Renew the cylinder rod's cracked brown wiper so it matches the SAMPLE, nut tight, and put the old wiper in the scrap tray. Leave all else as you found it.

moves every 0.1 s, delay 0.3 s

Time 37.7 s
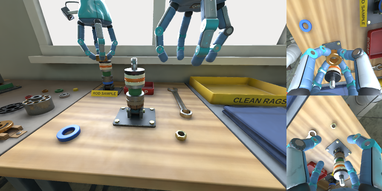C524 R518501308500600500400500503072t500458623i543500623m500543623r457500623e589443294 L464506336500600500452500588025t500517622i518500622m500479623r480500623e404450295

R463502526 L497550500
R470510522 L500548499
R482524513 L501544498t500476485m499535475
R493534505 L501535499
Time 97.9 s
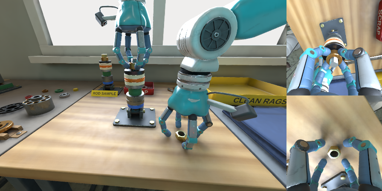C524 R523550304500600500400500507050t500468622i531500622m500531622r469500622e589467299 L492510327500600500453500588025t500519622i519500622m500480623r481500623e425448299

Rt500505500i496500500m500496500r504500500 L500499499500500501500t500487494i481500491m499521490r520500490
Rt500505500i495500500m500495500r505500500 Lt500501500i499500500m500501500r501500500
Rt500505500m500495500 Lt500501500i501500500m500499500r499500500
Rt500505500i496500500m500495500r504500500 Lt500502500i502500500m500497500r498500500
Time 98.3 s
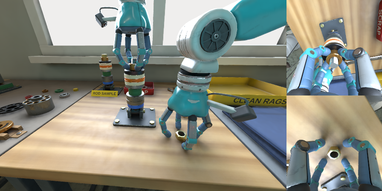C524 R523550304500600500400500507052t500467623i532500623m500532623r468500623e589467299 L492510327500600500453500588025t500519622i519500622m500480623r481500623e425448299

Rt500505500i495500500m500495500r504500500 Lt500503499i503500499m500497499r497500499
Rt500505500m500495500r504500500 Lt500508500i508500500m500491500r492500500
Rt500505500i495500500m500495500r504500500 Lt500514500i515500500m500483499r483500500
Rt500505500i495500500m500495500r504500500 Li513500501m500482500r481500500
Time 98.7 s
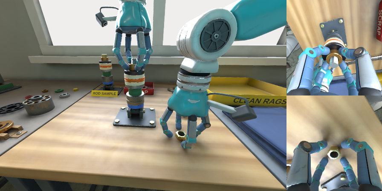C524 R523550304500600500400500507041t500473623i527500623m500527623r472500623e589467299 L492510327500600500453500588030t500521623i522500623m500478623r478500623e426448299

Rt500505500i495500500m500495500r504500500 Li508500500m500484499r483500499
Rt500505500i495500500m500495500r504500500 Lm500496500r494500500
Rt500505500i495500500m500495500r505500500 Lm500502500r502500500
Rt500500499i495500500m500499500r505500500 Lm500505501
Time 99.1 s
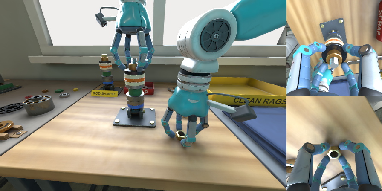C524 R523550304500600500400500507028t500479623i522500623m500521623r477500623e589467299 L492510327499600500453500588055t500534623i533500623m500465623r466500623e426448299

Rt500499499i497500500r505500500
Rt500506497i493500497m500491496r506500497
Rt500515494i483500490m500480490r516500491 Lm500501500r501500500
Rt500521489i473500482m500472482r526500483
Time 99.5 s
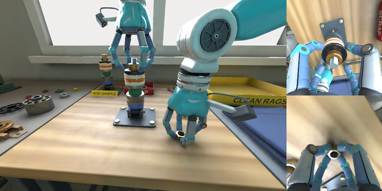C524 R523550304500600500400500507023t500483624i518500624m500519624r481500623e589467299 L492510327499600500453500588061t500536623i536500623m500461623r461500623e426448299

R500492499t500520488i472500481m500471481r527500482 L500492499
R500479499i473500482r526500483 L500482499
R500463499m500472482e503476496 L498471500
R500450499e506466493 L494463501
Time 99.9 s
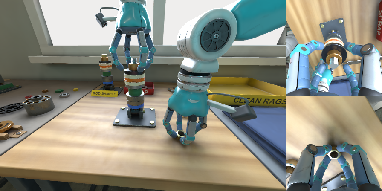C524 R523550304500600500400500507019t500485623i516500623m500517623r483500622e589467299 L492510327499600500453500588059t500536623i536500623m500463623r462500623e426448299

R500442500 L484466504
R500441499 L470478509
R498441501500499500500 L458487514
R494442503500497499500 L452493516e466498493
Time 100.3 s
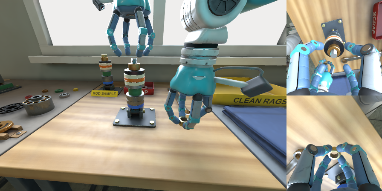C524 R523536304500600500400500507019t500485622i516500622m500517623r483500622e590457298 L491499327499600500453500588059t500536623i536500623m500463623r463500623e425443297

R486448509500491499500 L451494516e467499492
R474456517500482500500 L451494516500500500500e469501492
R464468525500475500500 L451495516
R457481530500471500500 L451495517
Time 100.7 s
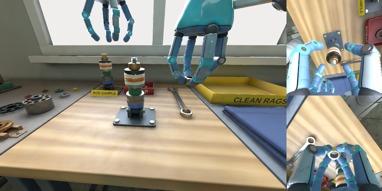C524 R522511305500600500400500505019t500485622i516500622m500517623r483500622e592444293 L474492333500600500453500588059t500536623i536500623m500463623r463500623e413440294

R456491531500469500500 L452494517
R457495531500470500500e449509506 L452493516
R466502525501476500500 L458494513
R479511515501485500500 L467495510
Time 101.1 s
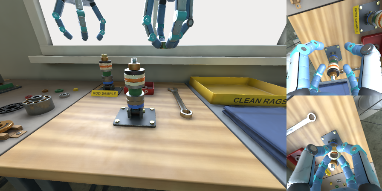C524 R508497315500600500404500471019t500485622i516500622m500517623r483500622e577442296 L453491340500600500453500588059t500536623i536500623m500463623r463500623e400441290

R492513506501493501500t500520488i474501483r525501484 L480497506
R498506502
R500500500 L499498500
L500498499
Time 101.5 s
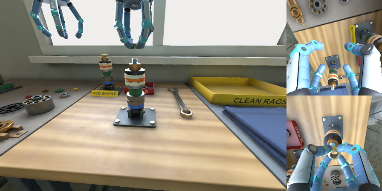C524 R493498326501600499420500440019t500485622i516500622m500517623r483500622e559447298 L435489346500600500453500588059t500536623i536500623m500463623r463500623e393443287

hold
R501501499
R501505499
R501507500
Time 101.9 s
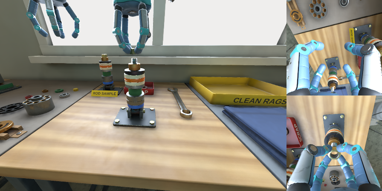C524 R492500327499600500422500438019t500485622i516500622m500517623r483500622e559448298 L432489347499600500453500588059t500536623i536500623m500463623r463500623e393443287

R500507500500501499500
R500505499500510499500i474501484r525501485
R500502499500524500500i474501484r525501485
R500500499500535501500i474501484r525501485e500495499
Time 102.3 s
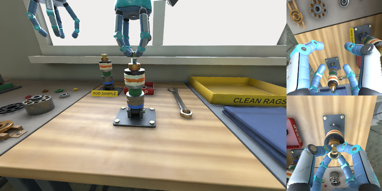C524 R493503327499600500421500438019t500485622i516500622m500517623r483500622e559449299 L432489347499600500453500588059t500536623i536500623m500463623r463500623e393443287

R500498499500543500500i474501484r525501485
R500498499500548500500i474501484r525501485
R500498499500549500500i474501484r525501485e499492497
R500498499500549500500t500521487i474501483r525501485
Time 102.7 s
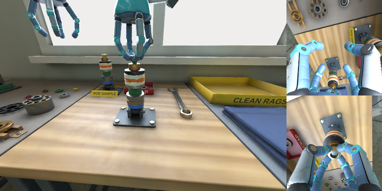C524 R492504327500600500406500465018t500485622i516500623m500517623r483500622e559449299 L432489347499600500453500588059t500536623i536500623m500463623r463500623e393443287

R500498499500549500500i474501484r525502485
R500498499500544500500i474502483r525502485
R500498499500534500500i474502483r525502485e498492497
R500498499501522500500i474502483r525502485
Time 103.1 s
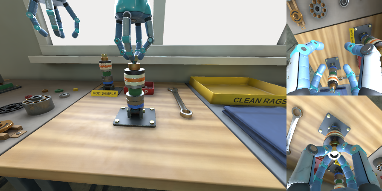C524 R492504326500600500407500536018t500485622i516500623m500517623r483500622e558446298 L432488347499600500453500588059t500536623i536500623m500463623r463500623e393443287

R500498499501510500500i474502484r525502485
Ri474502484r525502485
Ri474502484r525502485
Ri474502484r525502485
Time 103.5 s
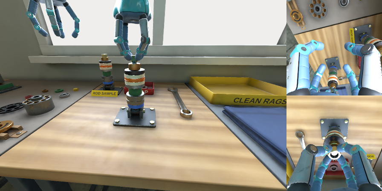C524 R492504326500600500436500577018t500485622i516500622m500517623r483500622e558443297 L432488347499600500453500588059t500536623i536500623m500463623r463500623e393443287

Rt500511494i486501493m500484492r513501494
Rt500499500i499500500m500499500r501500500
Rt500499500i501500500m500501500r499500500
Rt500498500i502500500m500502500r498500500
Rt500497499i503500499m500503499r497500499
Rt500492500i508500500m500508500r492500500
R500499499t500489500i512500500m500510500r489500500
Ri509500500r492500500
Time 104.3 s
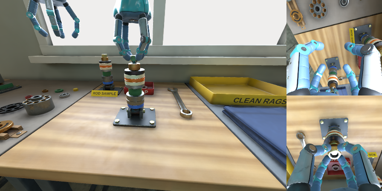C524 R492504326500600500438500579024t500482623i518500623m500520623r481500623e557443296 L432489347499600500453500588059t500536623i536500623m500463623r463500623e393443287

Rr496500500
Ri502500500
R499499492
R497499481
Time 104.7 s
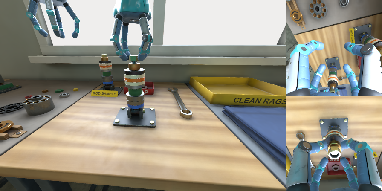C524 R492504326500600500438500579043t500471623i528500623m500528623r471500623e557443296 L432489347499600500453500588059t500536623i536500623m500463623r463500623e393443287

R505498485
R520498505
R518499523
R500500532m500495499
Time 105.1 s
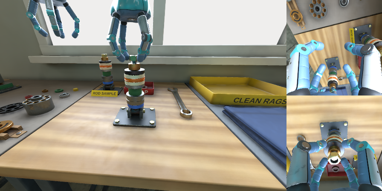C524 R492504322500600500438500578045t500471623i529500623m500530623r471500623e558442296 L432489347499600500453500588059t500536623i536500623m500463623r463500623e393443287

R478499519
R468499497m500499500
R480499477r499500500e488494496
R501498467e514485497
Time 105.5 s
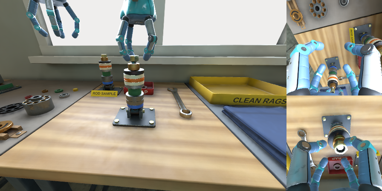C524 R494504331500600500438500578046t500471623i534500624m500530623r471500623e559445297 L433488347499600500453500588059t500536623i536500623m500463623r463500623e392443287

R522498478
R532499501
R521499521r503500500
R498500531m500495499
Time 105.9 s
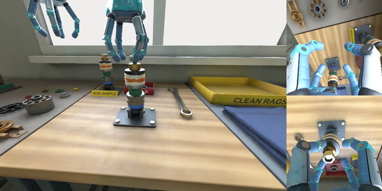C524 R490505322500600501438500578046t500470623i530500623m500530623r466500624e555443296 L432489347500600500452500588059t500536623i536500623m500463623r463500623e393443287

R477499519
R469498497
R480498477500500500500e487494496
R501498467e514486497
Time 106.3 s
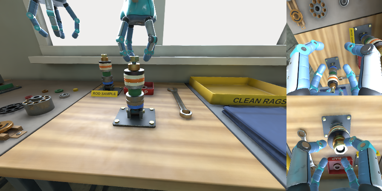C524 R494505331500600500438500578047t500470623i534500624m500530623r470500623e559445297 L433489347499600500453500588059t500536623i536500623m500463623r463500623e392443287

R522499479
R531499501
R521498521
R499499531
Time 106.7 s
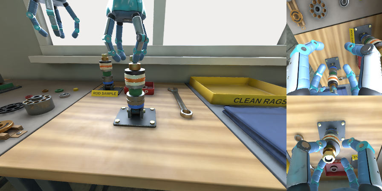C524 R491505322500600500438500578046t500470623i530500623m500530623r466500624e555443296 L432489347499600500452500588059t500536623i536500623m500463623r463500623e393443287

R478499520
R469499497
R479499476e487494496
R501498467e514485497
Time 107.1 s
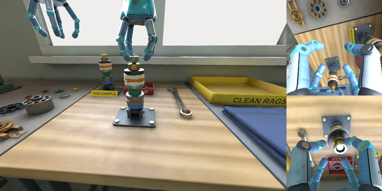C524 R494505331500600499438500578046t500470623i534500624m500530623r470500623e559445297 L433489347499600500453500588059t500536623i536500623m500463623r463500623e392443287

R522498479
R531499501
R520499521
R498500530
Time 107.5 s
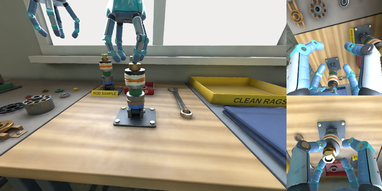C524 R491505322500600500438500578046t500470623i530500623m500530623r466500624e555443296 L432489347500600500452500588059t500536623i536500623m500463623r463500623e393443287

R478499519
R469498497
R480498477e488494496
R501498467e514486497
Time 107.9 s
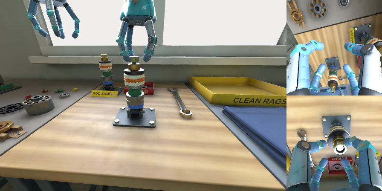C524 R494505331500600499438500578046t500470623i534500624m500530623r470500623e559445297 L432489347499600500453500588059t500536623i536500623m500463623r463500623e392443287

R522499479
R532499501
R520498521
R498499530
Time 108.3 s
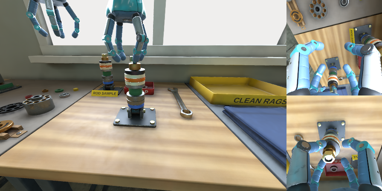C524 R491505322500600500438500578046t500470623i530500623m500530623r466500624e555443296 L432489347499600500452500588059t500536623i536500623m500463623r463500623e393443287

R478499519
R469499497i495500499
R480499477e488493496
R501498467
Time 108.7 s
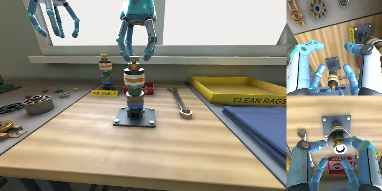C524 R494505331500600499438500578046t500470623i534500624m500530623r470500623e559445297 L433488347499600500453500588059t500536623i536500623m500463623r463500623e392443287

R522498479
R531499500
R520499521
R498500531
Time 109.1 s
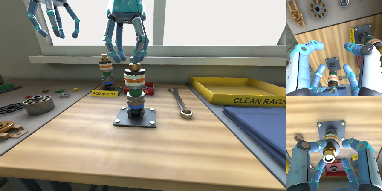C524 R491505322500600500438500578046t500470623i530500623m500530623r466500624e555443296 L432489347499600500452500588059t500536623i536500623m500463623r463500623e393443287

R478499519
R469499497e469502496
R480499477
R501497467
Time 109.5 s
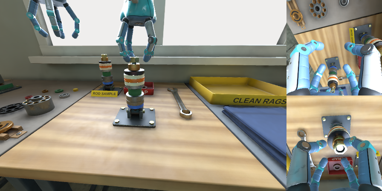C524 R494505331500600500438500578046t500470623i534500624m500530623r470500623e559445298 L433489347499600500453500588059t500536623i536500623m500463623r463500623e392443287

R522498479
R531499501
R520499521
R498499531
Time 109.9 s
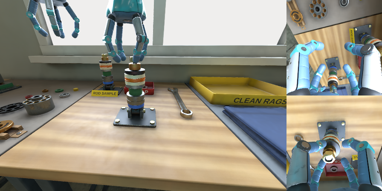C524 R491505322500600500438500578046t500470623i530500623m500530623r466500624e555443296 L432489347499600500452500588059t500536623i536500623m500463623r463500623e393443287

R478499519e468507499
R469499497
R480498477
R501497467
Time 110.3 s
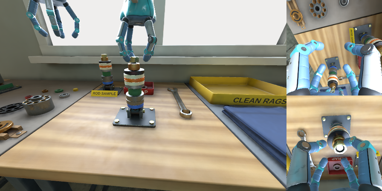C524 R494505331500600499438500578046t500470623i534500624m500530623r470500623e559445298 L433488347499600500453500588059t500536623i536500623m500463623r463500623e392443287

R522498479
R531499501t500501500
R520499521
R499500531
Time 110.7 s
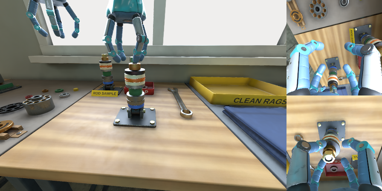C524 R491505322500600500438500578046t500470623i530500623m500530623r466500624e555444296 L432489347499600500452500588059t500536623i536500623m500463623r463500623e393443287

R478499519e468507499
R469499497
R480499477
R501498467
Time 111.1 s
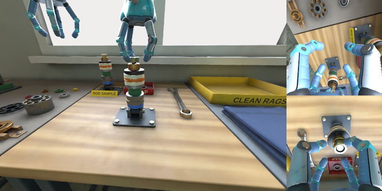C524 R494505331500600499438500578046t500471623i534500624m500530623r470500623e559445298 L433488347499600500453500588059t500536623i536500623m500463623r463500623e392443287

R522498479
R531498500
R520498521
R499500531
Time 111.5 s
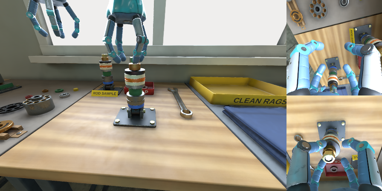C524 R491505322500600500438500578046t500470623i530500623m500530623r466500624e555444296 L432489347499600500452500588059t500536623i536500623m500463623r463500623e393443287

R478500519e468507499
R469499497
R479498477
R501497467
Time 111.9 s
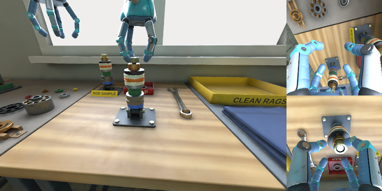C524 R494505331500600499438500578046t500471623i534500624m500530623r470500623e559445298 L433489347499600500453500588059t500536623i536500623m500463623r463500623e392443287

R515498480
R513499503
R505499515r504500499
R501499510r501500500
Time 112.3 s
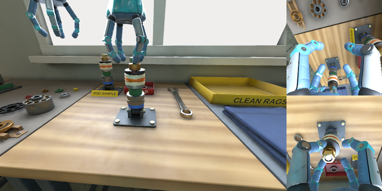C524 R490505322500600500438500578046t500470623i530500623m500530623r466500624e555444296 L432489347499600500452500588059t500536623i536500623m500463623r463500623e393443287

hold
hold
hold
R498499487
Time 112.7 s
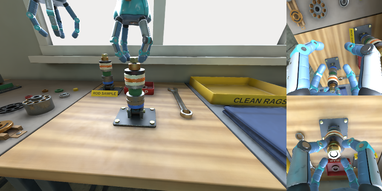C524 R492505327500600500438500579046t500471623i530500623m500530623r470500623e558444297 L432489347499600500453500588059t500536623i536500623m500463623r463500623e393443287

R500499478
R512498492e513494499
R522498514e516499501
R510499528e498506502
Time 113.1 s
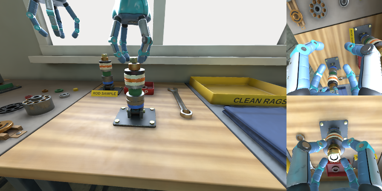C524 R492505323500600500438500578046t500471623i530500623m500530623r470500623e558444297 L432489347499600500453500588059t500536623i536500623m500463623r463500623e393443287

R488500528m500495499
R471499509m500498500
R471499486i495500499
R490498471t500502500
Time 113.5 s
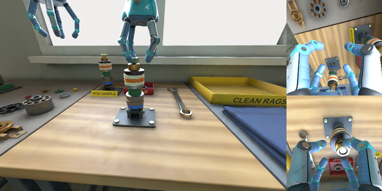C524 R495505329500600499438500578046t500471623i534500624m500531623r470500623e561444297 L433489347499600500453500588059t500536623i536500623m500463623r463500623e392443287

R512498469t500505499
R528499489t500501500
R529499512r505500499e523498501
R510499528
